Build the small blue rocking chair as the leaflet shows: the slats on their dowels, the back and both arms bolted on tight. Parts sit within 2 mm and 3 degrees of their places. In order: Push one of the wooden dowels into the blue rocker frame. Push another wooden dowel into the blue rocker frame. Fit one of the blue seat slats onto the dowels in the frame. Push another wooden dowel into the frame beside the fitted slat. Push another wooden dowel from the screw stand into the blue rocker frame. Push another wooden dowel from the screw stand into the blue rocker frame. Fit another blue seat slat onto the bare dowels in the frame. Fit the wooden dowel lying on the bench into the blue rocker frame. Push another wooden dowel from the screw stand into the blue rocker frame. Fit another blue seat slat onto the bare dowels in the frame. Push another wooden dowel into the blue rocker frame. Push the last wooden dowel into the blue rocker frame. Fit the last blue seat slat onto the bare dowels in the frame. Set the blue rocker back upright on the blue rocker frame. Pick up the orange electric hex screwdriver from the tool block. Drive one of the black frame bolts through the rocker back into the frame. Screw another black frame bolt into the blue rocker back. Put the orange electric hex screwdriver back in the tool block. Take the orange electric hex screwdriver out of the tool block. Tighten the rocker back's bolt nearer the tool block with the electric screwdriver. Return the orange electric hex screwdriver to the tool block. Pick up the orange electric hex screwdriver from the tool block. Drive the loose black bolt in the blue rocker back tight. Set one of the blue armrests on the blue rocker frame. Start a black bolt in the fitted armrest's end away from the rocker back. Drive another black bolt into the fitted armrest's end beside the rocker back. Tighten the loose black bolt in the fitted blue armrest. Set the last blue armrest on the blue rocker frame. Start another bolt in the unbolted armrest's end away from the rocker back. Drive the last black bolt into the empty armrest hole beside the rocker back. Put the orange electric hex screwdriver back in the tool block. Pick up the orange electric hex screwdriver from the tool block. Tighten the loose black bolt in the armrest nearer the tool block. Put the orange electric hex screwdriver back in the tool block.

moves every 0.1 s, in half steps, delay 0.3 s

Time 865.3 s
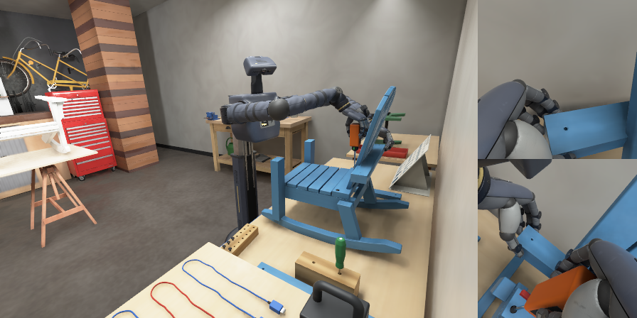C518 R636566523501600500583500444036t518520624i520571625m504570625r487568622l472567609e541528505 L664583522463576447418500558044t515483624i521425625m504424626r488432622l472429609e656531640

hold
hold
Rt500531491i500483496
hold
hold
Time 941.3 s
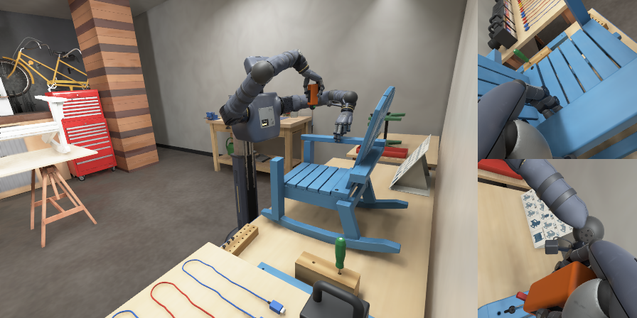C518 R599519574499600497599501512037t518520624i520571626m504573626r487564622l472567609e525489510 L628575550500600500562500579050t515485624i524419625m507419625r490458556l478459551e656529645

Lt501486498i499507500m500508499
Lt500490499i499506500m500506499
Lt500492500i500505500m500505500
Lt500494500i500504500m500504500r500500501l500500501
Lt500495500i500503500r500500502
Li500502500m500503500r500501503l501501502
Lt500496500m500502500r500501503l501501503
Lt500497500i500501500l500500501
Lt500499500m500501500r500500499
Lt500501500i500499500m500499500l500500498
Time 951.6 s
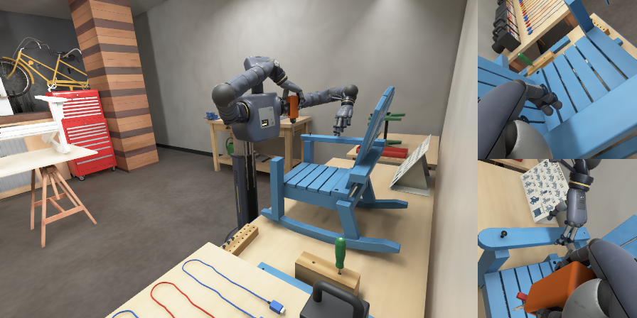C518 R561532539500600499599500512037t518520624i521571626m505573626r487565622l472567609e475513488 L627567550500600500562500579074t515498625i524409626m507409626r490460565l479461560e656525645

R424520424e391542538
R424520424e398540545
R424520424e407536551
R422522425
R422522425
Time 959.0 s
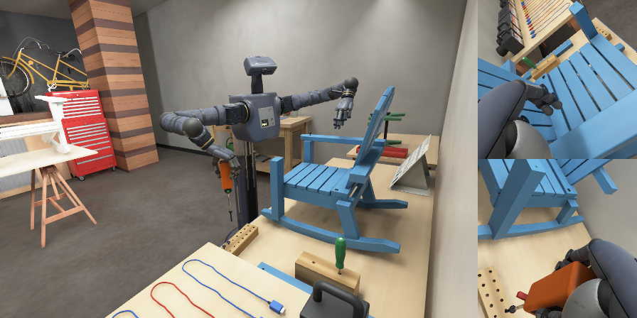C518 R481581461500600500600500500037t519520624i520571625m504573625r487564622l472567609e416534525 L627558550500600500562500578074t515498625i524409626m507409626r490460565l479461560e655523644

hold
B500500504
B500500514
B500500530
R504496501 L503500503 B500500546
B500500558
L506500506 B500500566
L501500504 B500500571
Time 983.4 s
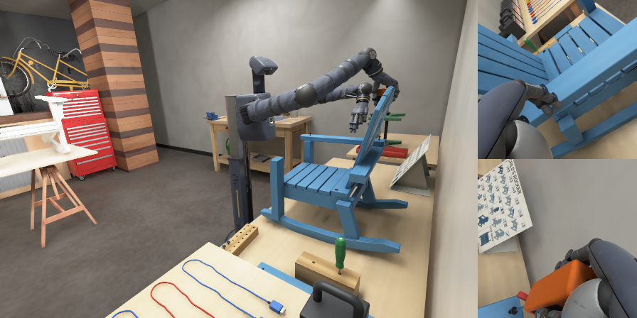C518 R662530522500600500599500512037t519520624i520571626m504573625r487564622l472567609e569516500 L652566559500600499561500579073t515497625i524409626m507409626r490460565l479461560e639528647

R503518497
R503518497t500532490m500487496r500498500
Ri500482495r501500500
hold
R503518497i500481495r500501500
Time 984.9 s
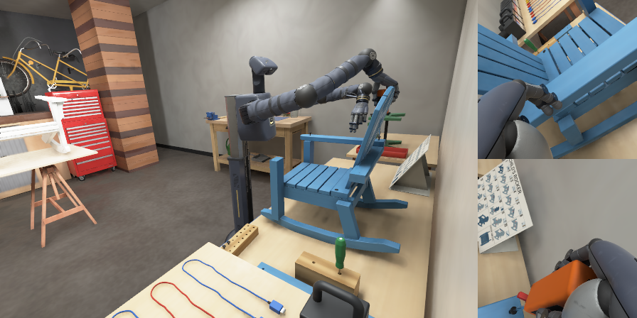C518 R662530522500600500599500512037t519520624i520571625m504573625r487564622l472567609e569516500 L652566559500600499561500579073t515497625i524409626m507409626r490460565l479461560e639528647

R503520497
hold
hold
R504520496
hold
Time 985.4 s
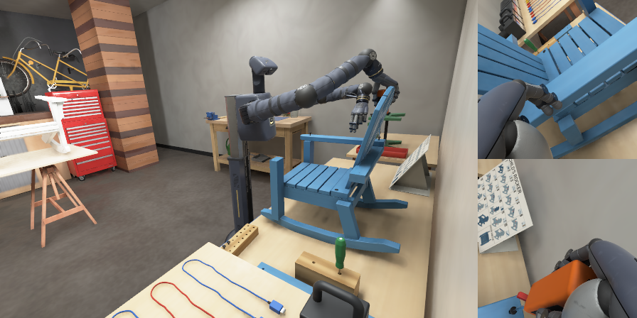C518 R662531522500600500599500512037t519520624i521571625m504573625r487564622l472567609e569516500 L652566559500600499561500579073t515497625i524409626m507409626r490460565l479461560e639528647

hold
R503520497
hold
hold
R504520496
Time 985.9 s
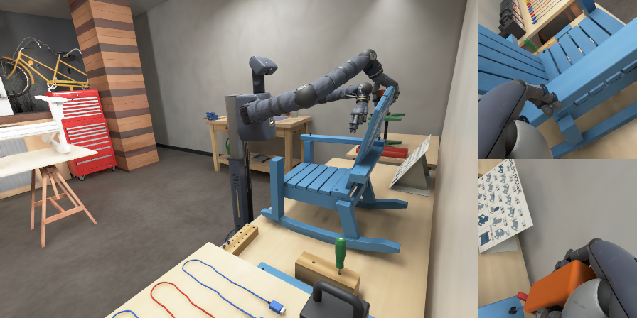C518 R663531522500600500599500512037t519520624i521571625m504573625r487564622l472567609e569516500 L652566559500600499561500579073t515497625i524409626m507409626r490460565l479461560e639528647

hold
R503520497
R503520497
hold
R503520494
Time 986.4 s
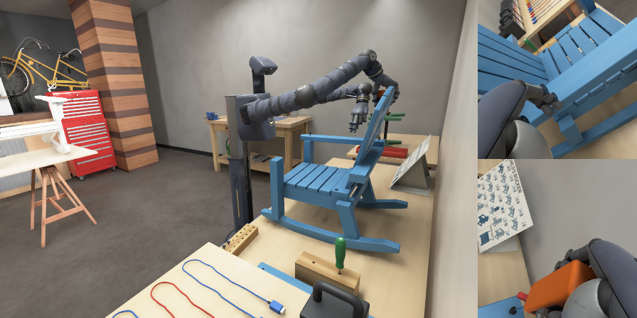C518 R663531522500600500599500512037t519520624i521571625m504573625r487564622l472567609e569517500 L652566559500600499561500579073t515497625i524409626m507409626r490460565l479461560e639528647

hold
hold
R503520497
hold
hold
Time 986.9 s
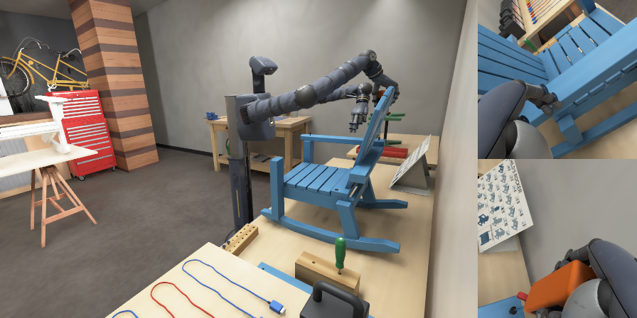C518 R662532522500600500599500512037t519520624i521571625m504573625r487564622l472567609e569517499 L652566559500600499561500579073t515497625i524409626m507409626r490460565l479461560e639528647

hold
hold
hold
hold
R504518496
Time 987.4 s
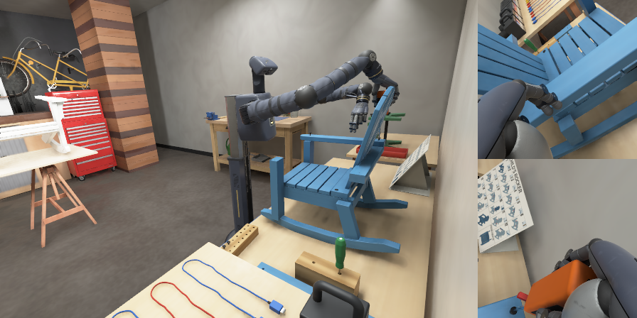C518 R663532523500600500599500512037t519520624i521571625m504573625r487564622l472567609e569517499 L652566559500600499561500579073t515497625i524409626m507409626r490460565l479461560e639528647

hold
R503518497
hold
R501518496
hold
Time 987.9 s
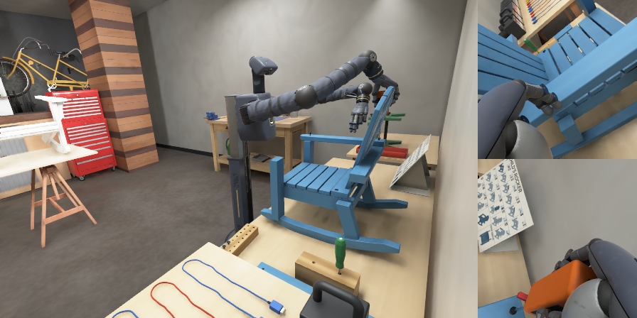C518 R663532522500600500599500512037t519520624i521571625m504573625r487564622l472567609e569517499 L652566559500600499561500579073t515497625i524409626m507409626r490460565l479461560e639528647

R503518497
R503518497
R503518497
hold
R504520496
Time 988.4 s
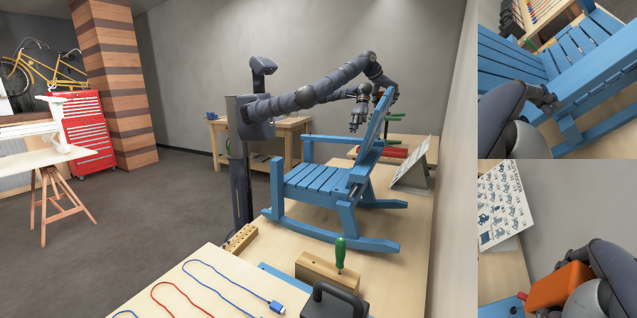C518 R663532522500600500599500512037t519520624i521571625m504573625r487564622l472567609e569517499 L652566559500600500561500579073t515497625i524409626m507409626r490460565l479461560e639528647

hold
hold
R501520496
Ri499482495m501487496r500499499
hold
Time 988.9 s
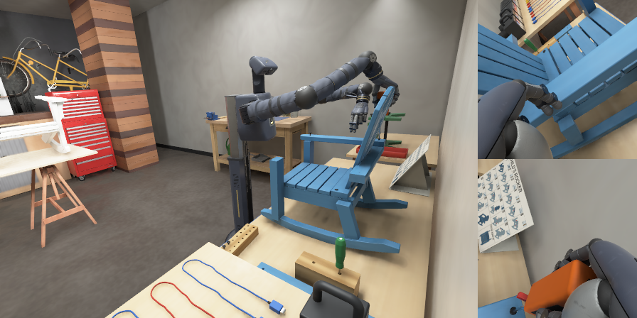C518 R663533522500600500599500512037t519520624i521571625m504573625r487564622l472567609e569517499 L652566559500600499561500579073t515497625i524409626m507409626r490460565l479461560e639528647

hold
R503520497r501497499
hold
hold
R503520494
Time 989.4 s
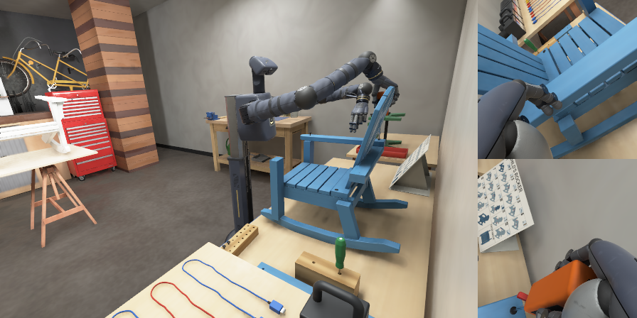C518 R663533522500600500599500512037t519520624i520571625m505573625r487564621l472567609e569518499 L652566559500600499561500579073t515497625i524409626m507409626r490460565l479461560e639528647

hold
L503502497
R504520496
hold
R503520497
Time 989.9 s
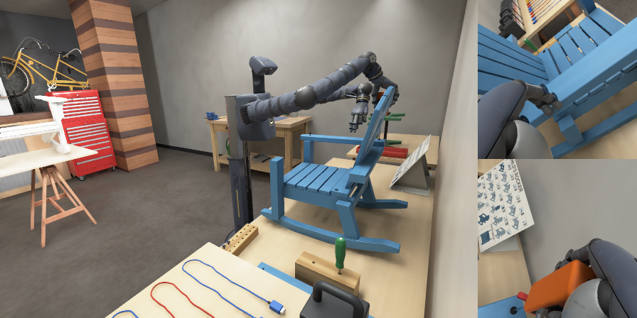C518 R662533522500600500599500512037t519520624i520571625m505573625r487564621l472567609e569518499 L652566559500600499561500579073t515497625i524409626m507409626r490460565l479461560e639528647

hold
hold
R503520494
hold
hold
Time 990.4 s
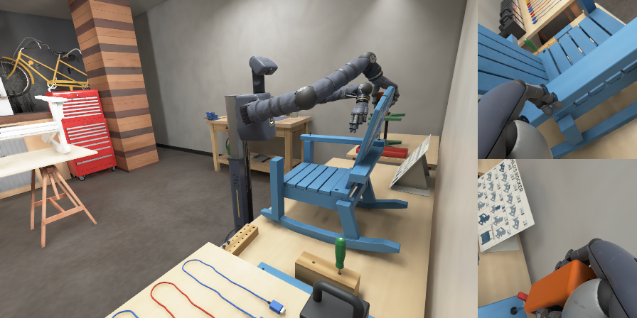C518 R663534523500600500599500512037t519520624i520571625m505573625r487564621l472567609e569518499 L652566559500600499561500579073t515497625i524409626m507409626r490460565l479461560e639528647

hold
hold
R503516497
R503506497
R503496497
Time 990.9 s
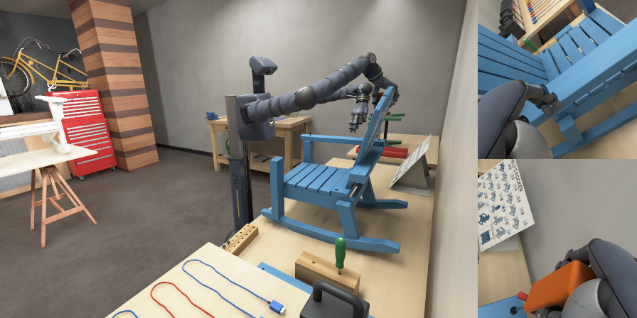C518 R663534522500600500599500512037t519520624i520571625m505573625r487564621l472567609e569518499 L652566559500600499561500579073t515497625i524409626m507409626r490460565l479461560e639528647

R503496497
R500494497t522535490i499490497m498486496
Rt533532493i499495499m496486497e497488500
Rt534529495i499497499m495487497r500493498
Rt533527496i499497499
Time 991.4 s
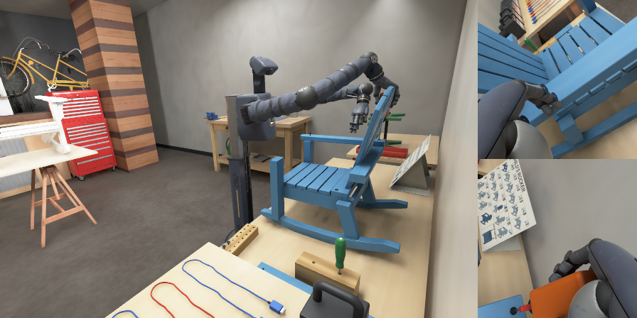C518 R663534523499600500599500515035t492520621i521563624m509575626r487569622l472567609e569518499 L653567559500600500561500579073t515497625i524409626m507409626r490460565l479461560e639528647

R499494493499508501500t531524497i498498499
R500492494499496501500t530523498m494487497r500494498
R500492497497482500500t530522498i499498500
R500492497497474500500r500495499
R500492497497472500500t527524496r501496499
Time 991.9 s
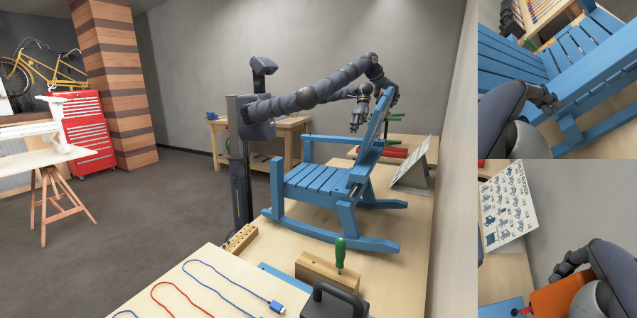C518 R663534523500600501598500519036t495519621i521565624m509575626r486568622l472567609e569518499 L653566559500600500561500579073t515497625i524409626m507409626r490460565l479461560e639528647

R503494500497472500500t526526495i499494498m496486496
R501494501497470500500t524529493i499492497m497484495
R500494503497468500500t524532491i499489497r501497499
R500494503500468500500t523536488i499486496m498483494
R500494503500468500500t520538487i499483495m499483494
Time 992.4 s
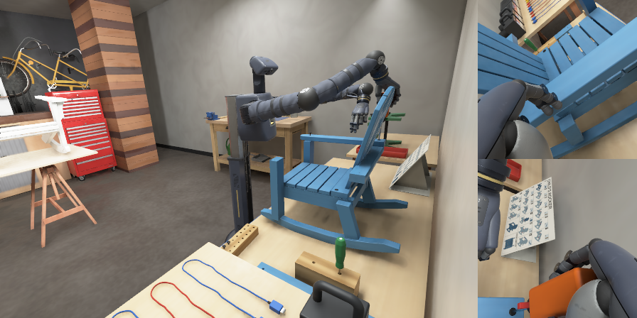C518 R663534522499600500588500548039t506518624i521569625m505576626r486565621l472567609e573519503 L652566559500600500561500579073t515497625i524409626m507409626r490460565l479461560e639528647

R499494504499470499500t517537487m499483494r500499500
R499494504499482499500t515536487
Rt513534488r500501501
R499494501501504499500t511533489m500485495r500502501
Rt510532489i499483495m500486495r501500500
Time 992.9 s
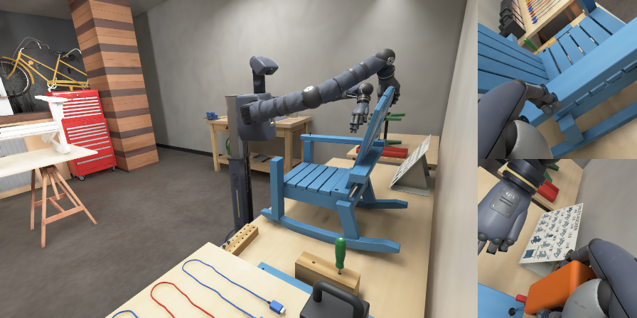C518 R663534523499600499568501573038t520520624i520571626m504574626r487562621l472567609e578517510 L653566559500600500561500579073t515497625i524409626m507409626r490460565l479461560e639528647

Rt510531490m500487495
R499492504t509529491i500485496
R492474508500504500500i500485496
R479456518
R453452538500502497500t496528492i501484496m501489497e466492460
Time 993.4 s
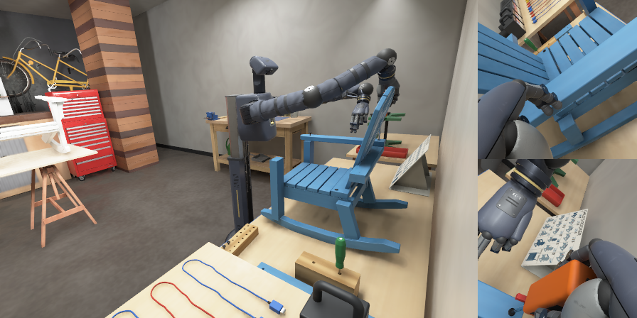C518 R663534523499600499567501574038t520520624i519571625m504573626r488563621l472567609e578517510 L653566559500600500561500579073t515497625i524409626m507409626r490460565l479461560e639528647

R428476552t485525493i502482495m501493498e453512439
R415492560500498500500t483525493r500499500e446520438
R412494562t489525493i500484496r500496499
R411494567500496503500t496528492m501489497
R412490571t500530491i500484496m501488497r501496499
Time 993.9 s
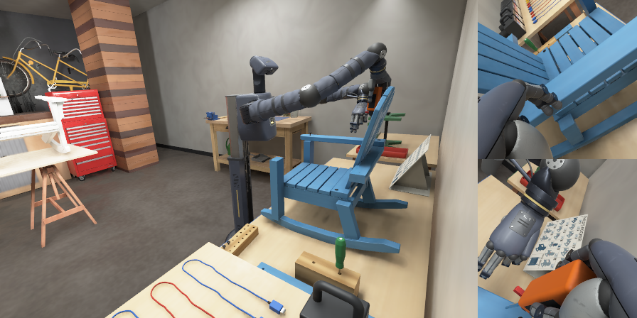C518 R652526532500600499568501574037t521520624i521571625m504573626r488564621l472567609e570518500 L652566559500600499561500579073t515497625i524409626m507409626r490460565l479461560e639528647

R411490572501496501500t502531491r501497499
R410490568e470496479
R410490565501496501500e472488483
R411490567
R412488568501496501500t502530491
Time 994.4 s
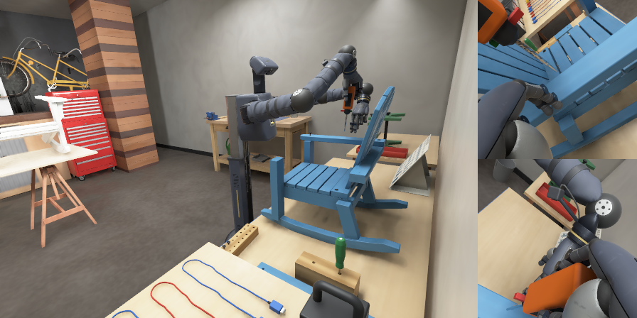C518 R629524549500600499565501576038t517520624i521571625m505574626r487564622l472567609e561519491 L652566559500600500561500579073t515497625i524409626m507409626r490460565l479461560e639528647

R412488568
R415490565500496500500
R421494562
R445508544
R473526521501498501500t501529492i499485496r500499499e493500496
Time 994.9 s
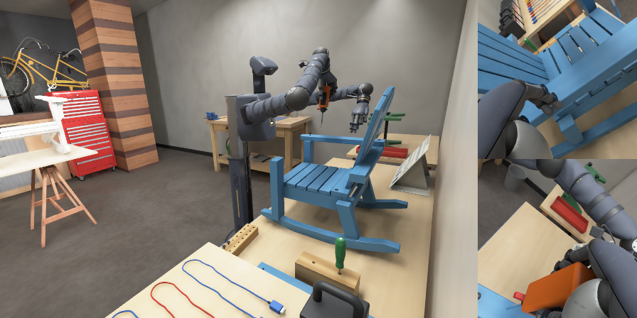C518 R606522567500600499563500577038t519520624i521571625m505573626r488563621l472567609e557515490 L652566559500600500561500579073t515497625i524409626m507409626r490460565l479461560e639528647

R493526504e493508493
hold
Rt501529492r500498499
hold
R499498501
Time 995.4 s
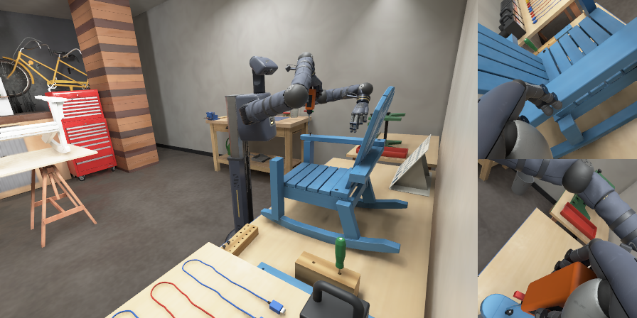C518 R596526575500600499562500579038t520520624i521571625m505573626r487563621l472567609e556515490 L652566559500600500561500579073t515497625i524409626m507409626r490460565l479461560e639528647

R497502500497500494500
R496508499494500489500
R496508499496500490500
R497504500
hold
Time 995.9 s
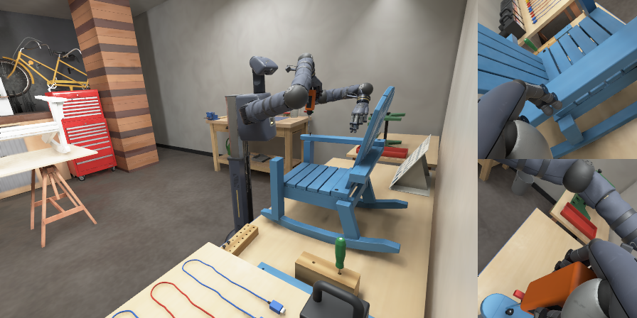C518 R596527574503600498562500579037t521520624i521571625m504573626r487562620l472567609e555515489 L652566559500600500561500579073t515497625i524409626m507409626r490460565l479461560e639528647

Rt500527492m499490497r501500500
hold
hold
R501500499
Rt499528492i499484496m501489497
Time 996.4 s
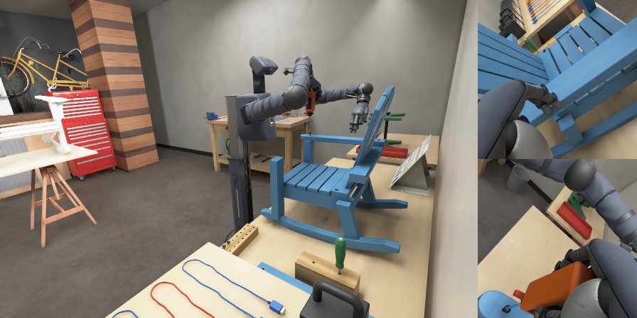C518 R596528574506600497562499579037t521520624i521571625m504573626r488562620l472567609e555515489 L652566559500600500561500579073t515497625i524409626m507409626r490460565l479461560e639528647

R503500500
hold
hold
hold
R497498500
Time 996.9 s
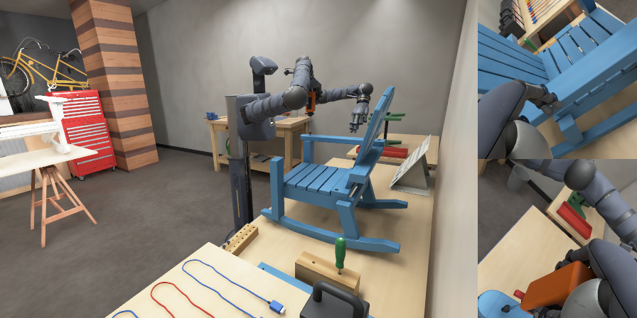C518 R596528574506600497562499578037t522520624i520571626m504573626r488562620l472567609e555516489 L652566559500600500561500579073t515497625i524409626m507409626r490460565l479461560e639528647

R496498501
R499500501
R501502501
R500506500
R497508500
R497506500t498528492r500500501
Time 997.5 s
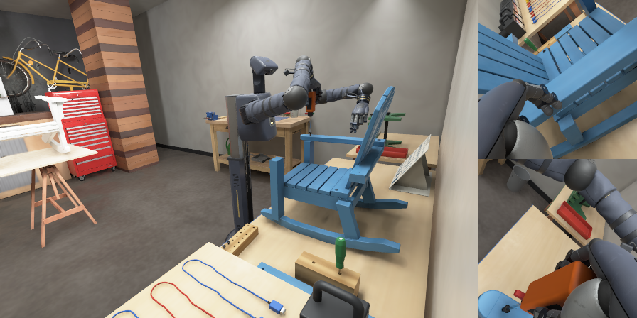C518 R596529574506600497562499579037t522520624i520571626m504573626r488562620l472567609e555516489 L652566559500600500561500579073t515497625i524409626m507409626r490460565l479461560e639528647

R499506501
R500504500
hold
Rt498528492r500502500
hold
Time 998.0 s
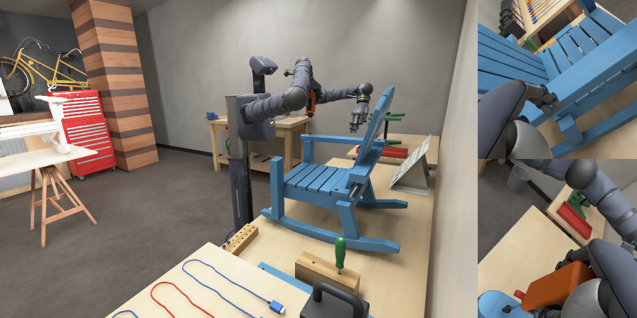C518 R596530574506600497562498579037t521520624i520571625m504573626r488562621l472567609e555517488 L652566559500600500561500579073t515497625i524409626m507409626r490460565l479461560e639528647

hold
R500510500r501499500
R500516500
R499518499
hold
